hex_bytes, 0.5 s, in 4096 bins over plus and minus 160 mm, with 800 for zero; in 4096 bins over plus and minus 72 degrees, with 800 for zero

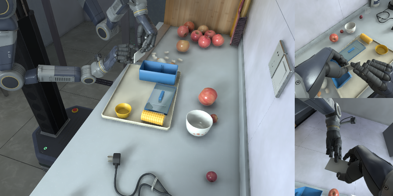R -39 458 799, 99 8 9, 9 -99 -14, 28, tips 15 17 124, 15 77 125, 7 43 75, -10 41 64, -21 39 58. L -11 439 818, -26 95 -17, -85 -15 50, 0, tips 15 -40 125, 25 -54 126, 7 -55 125, -10 -42 56, -22 -42 51. Base. Camera 624, 2 66 75, 100 -3 0

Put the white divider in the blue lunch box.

88280560180C7FF809B8D80180E7FE7FA7F08018008008008017F48097FC7FF813800800800800800800FFF800800800800800800800800800800800800800800800800800800
